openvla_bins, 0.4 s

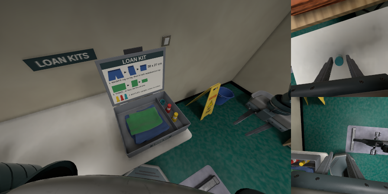R 472 149 470, 0 66 75, 34 71 -62, 50. L -821 428 485, -19 68 70, -26 -73 64, 50. Base. Head 7 49. Camera 720, 0 -66 -75

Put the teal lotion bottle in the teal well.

128 128 128 128 128 128 99 128 128 128 128 128 128 89 128 128 128 128 128
